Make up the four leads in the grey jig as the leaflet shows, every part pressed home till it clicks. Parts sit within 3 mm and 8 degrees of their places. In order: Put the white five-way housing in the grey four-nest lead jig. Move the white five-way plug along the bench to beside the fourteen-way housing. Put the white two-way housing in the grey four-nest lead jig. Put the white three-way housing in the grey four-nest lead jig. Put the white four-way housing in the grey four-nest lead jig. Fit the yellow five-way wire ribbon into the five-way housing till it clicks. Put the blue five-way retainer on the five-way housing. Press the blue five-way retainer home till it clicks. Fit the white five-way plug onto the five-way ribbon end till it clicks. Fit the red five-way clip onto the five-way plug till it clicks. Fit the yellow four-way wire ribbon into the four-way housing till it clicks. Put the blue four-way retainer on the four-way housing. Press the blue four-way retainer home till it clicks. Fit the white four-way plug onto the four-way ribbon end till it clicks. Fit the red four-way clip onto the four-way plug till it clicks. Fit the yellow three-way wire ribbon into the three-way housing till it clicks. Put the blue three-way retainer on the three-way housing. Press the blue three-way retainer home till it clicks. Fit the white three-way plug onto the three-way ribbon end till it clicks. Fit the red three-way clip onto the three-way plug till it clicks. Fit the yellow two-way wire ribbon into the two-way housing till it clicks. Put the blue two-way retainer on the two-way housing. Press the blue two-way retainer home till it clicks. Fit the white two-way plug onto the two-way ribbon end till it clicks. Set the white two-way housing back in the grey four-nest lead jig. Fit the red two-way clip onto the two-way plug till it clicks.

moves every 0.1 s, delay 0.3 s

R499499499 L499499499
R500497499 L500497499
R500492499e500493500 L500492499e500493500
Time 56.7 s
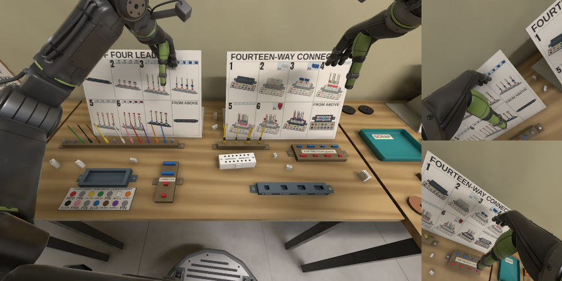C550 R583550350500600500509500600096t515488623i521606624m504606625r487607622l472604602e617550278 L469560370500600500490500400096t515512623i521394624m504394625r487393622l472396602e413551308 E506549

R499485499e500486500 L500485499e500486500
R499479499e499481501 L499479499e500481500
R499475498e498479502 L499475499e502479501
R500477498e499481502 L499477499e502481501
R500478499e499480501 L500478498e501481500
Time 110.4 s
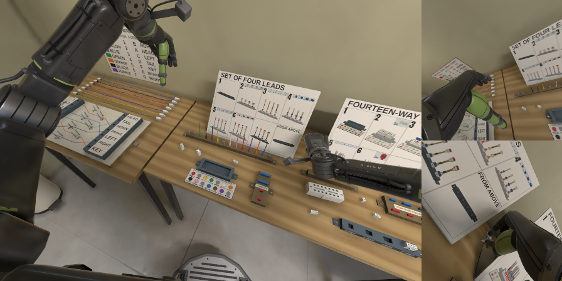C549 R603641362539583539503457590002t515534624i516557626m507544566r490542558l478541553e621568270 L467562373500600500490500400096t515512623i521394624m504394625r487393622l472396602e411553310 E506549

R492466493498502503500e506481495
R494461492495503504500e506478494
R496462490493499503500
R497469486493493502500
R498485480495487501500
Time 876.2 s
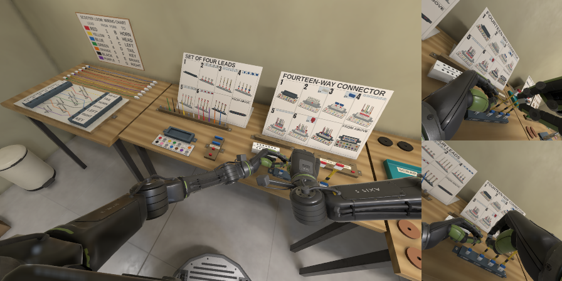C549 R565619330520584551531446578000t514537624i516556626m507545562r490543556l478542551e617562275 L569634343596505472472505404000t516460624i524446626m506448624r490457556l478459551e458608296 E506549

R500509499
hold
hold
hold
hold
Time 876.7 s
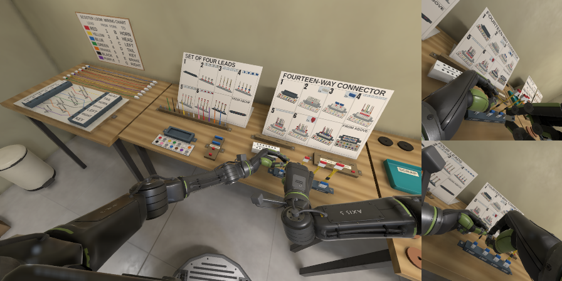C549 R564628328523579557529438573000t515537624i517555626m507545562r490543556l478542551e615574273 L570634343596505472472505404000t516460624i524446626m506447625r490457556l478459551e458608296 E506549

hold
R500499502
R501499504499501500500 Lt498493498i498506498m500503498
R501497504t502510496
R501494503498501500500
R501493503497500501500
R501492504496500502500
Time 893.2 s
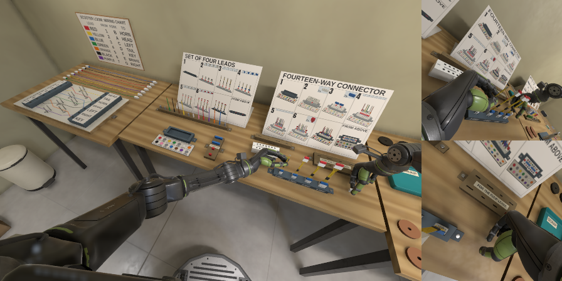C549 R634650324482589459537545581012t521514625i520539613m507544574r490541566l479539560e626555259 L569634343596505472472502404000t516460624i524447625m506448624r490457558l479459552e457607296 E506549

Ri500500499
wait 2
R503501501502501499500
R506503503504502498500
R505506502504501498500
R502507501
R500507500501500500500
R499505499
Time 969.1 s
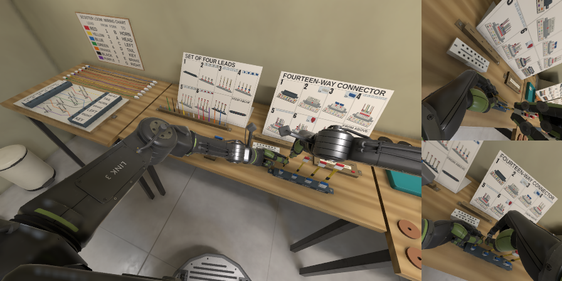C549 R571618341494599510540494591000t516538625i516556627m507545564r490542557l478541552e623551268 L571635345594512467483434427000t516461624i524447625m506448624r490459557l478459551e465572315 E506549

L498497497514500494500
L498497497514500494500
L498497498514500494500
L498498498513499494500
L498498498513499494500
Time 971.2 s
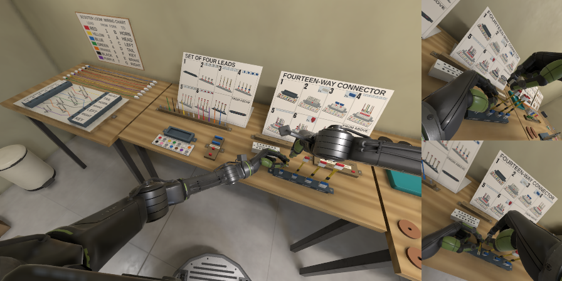C549 R571618341494599510540494591000t516538625i516556627m507545564r490542557l478541552e623551268 L570634343596505473473504404000t515460624i523447625m506448624r490457556l478458551e458609294 E506549

hold
hold
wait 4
R497499495504500497500
R495499490508500495500
R493499486512499493500
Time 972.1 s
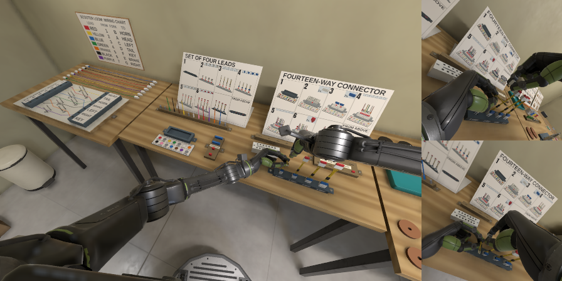C549 R571618341494599510540494591000t516538626i516556627m507545564r490542557l478541552e623551268 L570634343596505473473504404000t515460624i523447625m506448624r490457556l478458551e458609294 E506549

R492499484514499491500
R491499483515500490500 Lt501493498m500504498
R491500484515500490500
R491503484515500490500e492516511
R491506483515500490500e491519512
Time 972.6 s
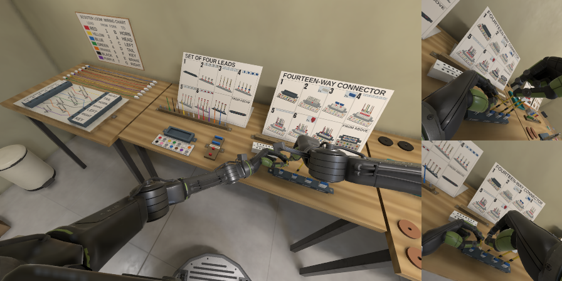C549 R569617337504597526538475589000t516538626i516556627m507545564r490542557l478541552e623555267 L570634343596505473473504404000t515460624i523447625m506447624r490457556l478458551e458609294 E506549

R492507483514499491500e488521511
R492508485512499493500e492524505
R495512491508500495500e494525500
R498516497
R499516500501500499500
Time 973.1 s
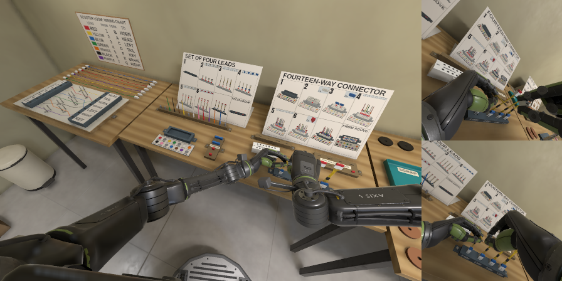C549 R565620328520582553530443577000t516538626i516556627m507545564r490542557l478541552e618568273 L570634343596505473473504404000t515460624i523447625m506448624r490457556l478458551e458609295 E506549

R499514501
R499509500
Rt500510496
hold
hold
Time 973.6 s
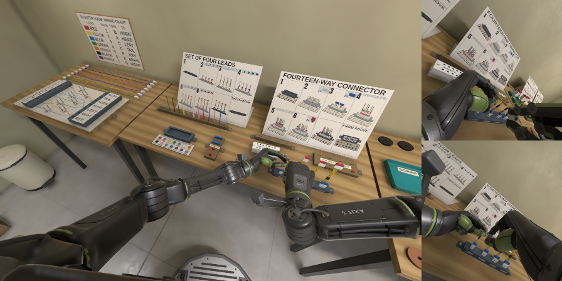C549 R564627328523579557528438573000t516538626i516556627m507545564r490542557l478541552e616574273 L570634343596505473473504404000t515460624i523447625m506448624r490457556l478458551e458608295 E506549

hold
hold
hold
hold
hold
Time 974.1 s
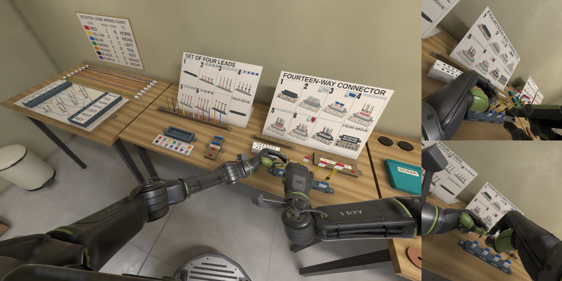C549 R564628328523579557529438573000t515538625i516556627m507545564r490542557l478541552e616574273 L570634343596505473473504404000t515460624i523447625m506448624r490457556l478458551e458608295 E506549

hold
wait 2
R500499501
R500499502500501500500
R500497503498501501500
R499495502497500501500
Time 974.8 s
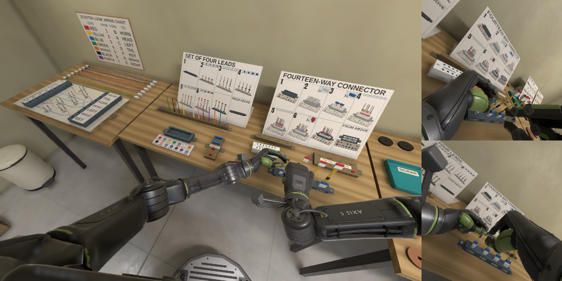C549 R564628328523579557529438573000t515538625i516556627m507545564r490542557l478541552e616574273 L570634343596505473473504404000t515460624i523447625m506448624r490457556l478458551e458608295 E506549

R500493502496500501500
R500493503496500502500
R501493503496500502500
R501493503496500501500
R501492504496500501500
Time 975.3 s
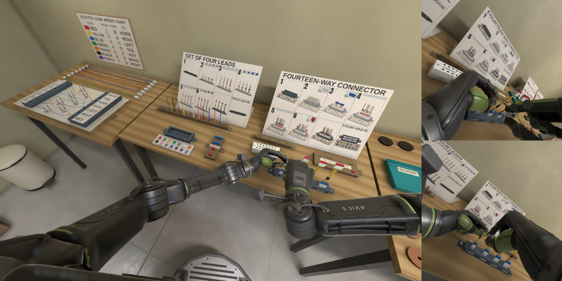C549 R565627329522581554530442576000t515538625i516556627m507545564r490542557l478541552e616572272 L570634343596505473473504404000t515460624i523447625m506448624r490457556l478458551e458608295 E506549

R501493505496500502500
R501493506497500502500
R502494506497500501500t502510497
R502495506496500501500e502489501
R501495506496500502500
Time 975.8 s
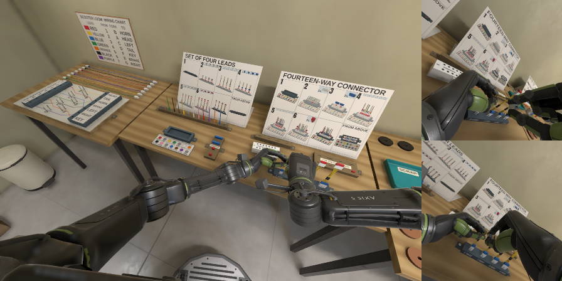C549 R566624331519586547532449580000t515538625i516556627m507545564r490542557l478541552e618568271 L570634343596505473473504404000t515460624i523447625m506448624r490457556l478458551e458608295 E506549

R501495505496500502500
R501496504496500502500
R501497504496500502500
R501498502496500501500
R500498501
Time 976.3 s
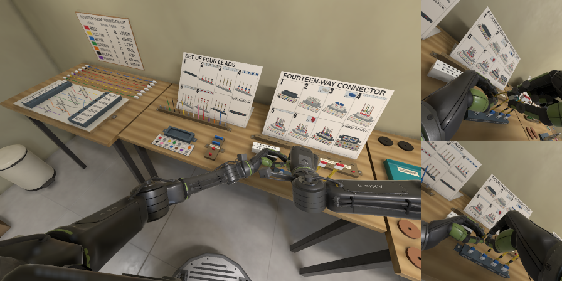C549 R567622335516590541533456584000t516538625i516556627m507545564r490542557l478541552e620563271 L570634343596505473473504404000t515460624i523447625m506448624r490457556l478458551e458608295 E506549

hold
hold
hold
hold
hold
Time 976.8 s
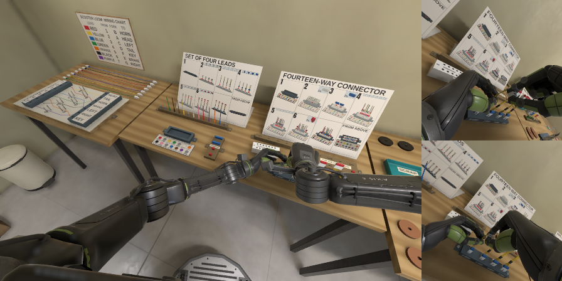C549 R568621336515592536534461586000t516538625i516556627m507545564r490542557l478541552e620562271 L570634343596505473473504404000t515460624i523447625m506448624r490457556l478458551e458609295 E506549

hold
L498499499502500499500
L498499499504500498500
R499499500 L499499498504500498500t500494498e504497502
R500499501 L499498498503500499500
R500498501
R501498501
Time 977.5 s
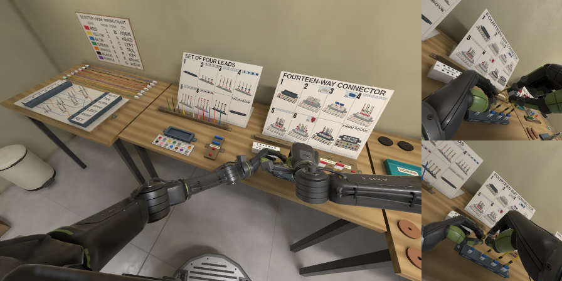C549 R568621336515592536534461586000t516538625i516556627m507545564r490542557l478541552e620562271 L570634343596504473473508404000t515460624i523447625m506448624r490457556l478458551e459608294 E506549

L499499499
R500499500
R499499500
hold
hold
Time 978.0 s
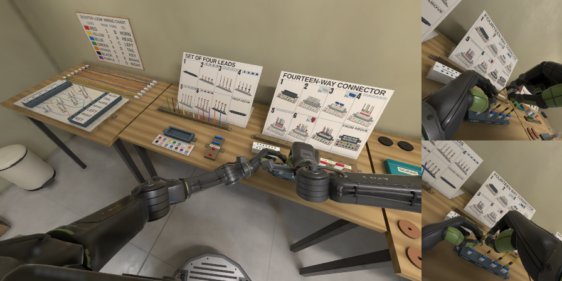C549 R568621337515592536534461586000t516538625i516556627m507545564r490542557l478541552e620562270 L570634343596504473473510404000t515460624i523447625m506448624r490457556l478458551e459608295 E506549

hold
hold
hold
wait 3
R499495498499501503500
R498492497497501506500
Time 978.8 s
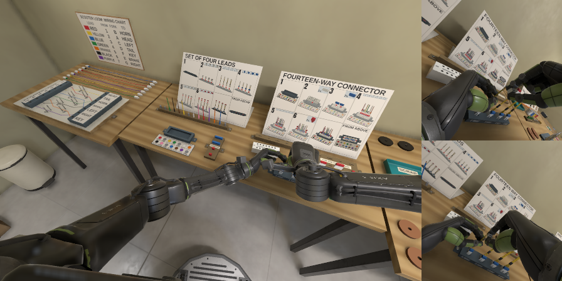C549 R568621337515592536534461586000t516538625i516556627m507545564r490542557l478541552e620562270 L570634343596504473473510404000t515460624i523447625m506448624r490457556l478458551e459608295 E506549

R499490498496501509500t500510497
R500490500494501511500
R502491503493501513500
R503492506494501514500
R504495509495501513500
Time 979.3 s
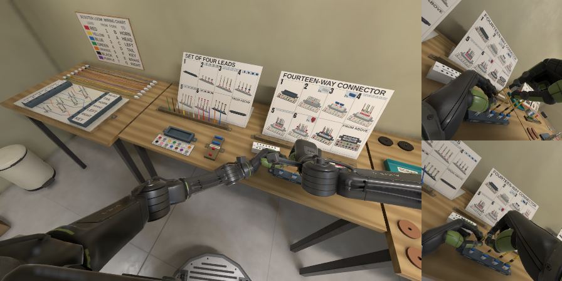C549 R568619336506595531539469587000t516538625i516556627m507545564r490542557l478541552e622560268 L570634343596504473473510404000t515460624i523447625m506448624r490457556l478458551e459608295 E506549

R504498510495501511500
R504499508496500508500
R502499505498500505500
hold
R499499500500500501500
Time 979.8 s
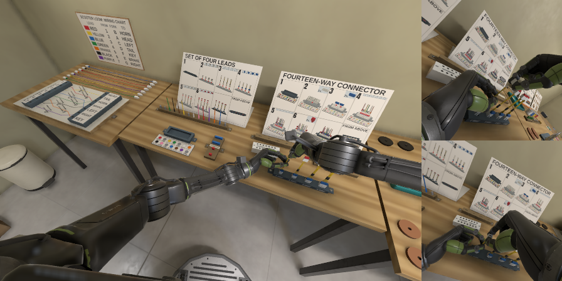C549 R569617341484597521545489589000t515538625i516556627m507545564r490542557l478541552e625556262 L570634343596504473473510404000t515460624i523447625m506448624r490457556l478458551e459608295 E506549

R499499499
hold
hold
hold
hold
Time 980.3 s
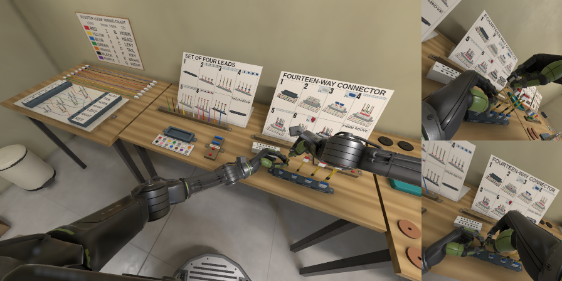C549 R570617342480596519545491589000t515538625i516556627m507545564r490542557l478541552e626556261 L570634343596504473473510404000t515460624i523447625m506448624r490457556l478458551e459608295 E506549

hold
R499501499499500500500 L500498499
R500502499498500500500
R500503499498500500500e499496503
R499502499498500501500e499498502
R499501499e500501500
R500500499
L499499499
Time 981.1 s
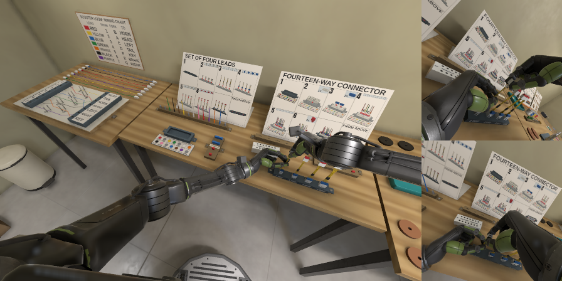C549 R570618341480597517545494589000t515538625i516556627m507545564r490542557l478541552e625555262 L570634343596504473473510404000t515460624i523447625m506448624r490457556l478458551e459608295 E506549

hold
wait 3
Rt502510497
hold
hold
R499499500
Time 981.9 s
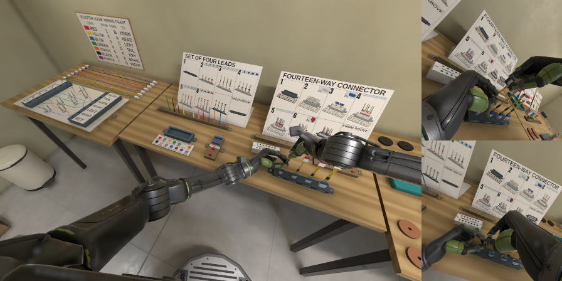C549 R570619341479596516545495589000t515538625i516556627m507545564r490542557l478541552e625555261 L570634343596504473473510404000t515460624i523447625m506448624r490457556l478458551e459608295 E506549

hold
R499499500500501500500
hold
hold
hold
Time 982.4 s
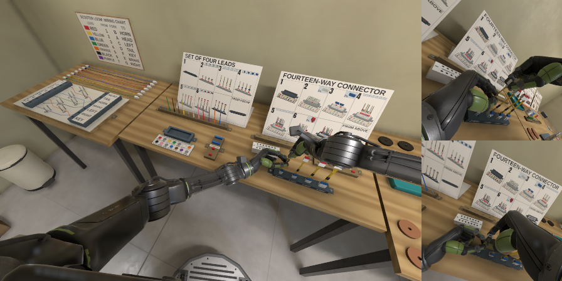C549 R570619342479596516545495589000t516537625i516556627m507545564r490542557l478541552e625555262 L570634343596504473473510404000t515460624i523447625m506448624r490457556l478458551e459608295 E506549

hold
hold
R499499498500497500500
R499499498500495500500
hold
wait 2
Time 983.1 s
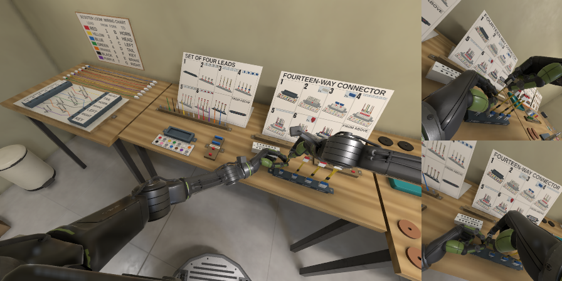C549 R570619341479596516543495590000t516537625i516556627m507545564r490542557l478541552e626555261 L570634343596504473473510404000t515460624i523447625m506448624r490457556l478458551e459608295 E506549

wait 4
R499500499
hold
R499500500
R499500500
R499500499
hold
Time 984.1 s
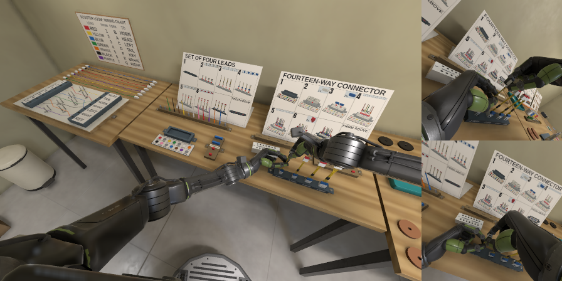C549 R570619341479596515542495591000t516537625i516556627m507545564r490542557l478541552e626555261 L570634343596504473473510404000t515460624i523447625m506448624r490457556l478458551e459608295 E506549

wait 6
R499498499
hold
R499498500
R499499500
hold
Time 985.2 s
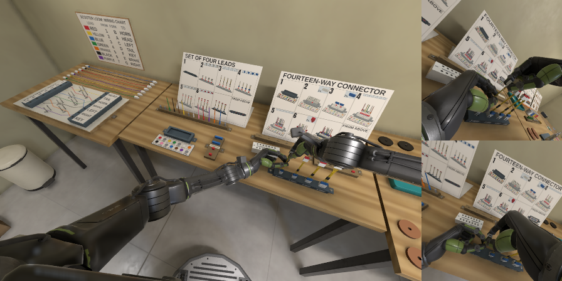C549 R570619341479596515542495591000t516537625i516556627m507545564r490542557l478541552e626556261 L570634343596504473473510404000t515460624i523447625m506448624r490457556l478458551e459608295 E506549

R499500499
R499501499
hold
hold
hold
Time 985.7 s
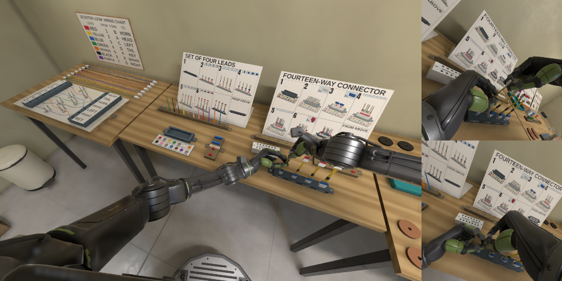C549 R570620342479596515542495591000t516538625i516556627m507545564r490542557l478541552e626556261 L570634343596504473473510404000t515460624i523447625m506448624r490457556l478458551e459608295 E506549

hold
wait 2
R498500499500500496500t501515496i502485495
R497500498499500493500t501518494i503483493
R497500498499500493500i503482493m500500499r500501499
R497500499499500493500t501517494l500500499
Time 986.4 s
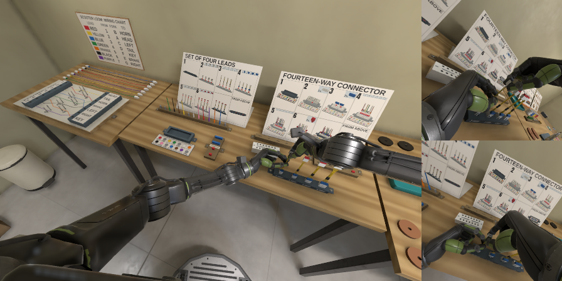C549 R571620342479596515542495591000t516538625i516556627m507545564r490542557l478541552e626556261 L570634343596504473473510404000t515460624i523447625m506448624r490457556l478458551e459608295 E506549

R498501499498500493500
R498501499498500494500
R498501499498500496500
R499501499499500498500
hold
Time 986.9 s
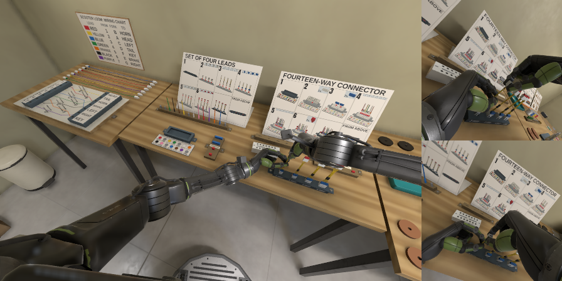C549 R570620342491599513541492591000t516538625i516555626m507545563r490543556l478541551e624556266 L570634343596504473473510404000t515461624i523447625m506448624r490457556l478458551e459608295 E506549

hold
hold
hold
hold
R498500499t502515495i503484494
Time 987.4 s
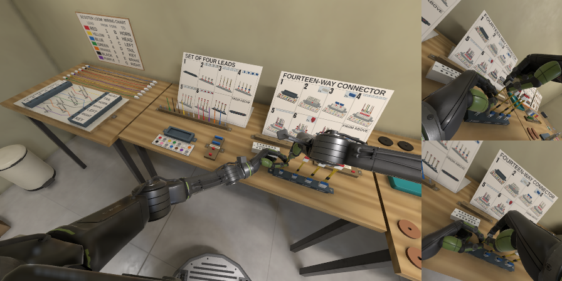C549 R570620342494599512541491591000t516538625i516555626m507545563r490543556l478541551e623556267 L570634343596504473473510404000t515461624i523447625m506448624r490457556l478458551e459608295 E506549

R498499499t501514495i502485494
R498498499t501513496i502486495
Re499496502
R498498499t501512496i502487495
hold
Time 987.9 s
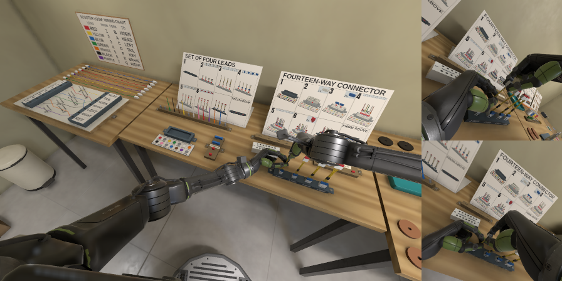C549 R570620342494599512541492591000t516538625i516556626m507545563r490543556l478541551e623556268 L570634343596504473473510404000t515461624i523448625m506448624r490457556l478458551e459608295 E506549

R499498499
Ri502488496
hold
hold
Rt501511497
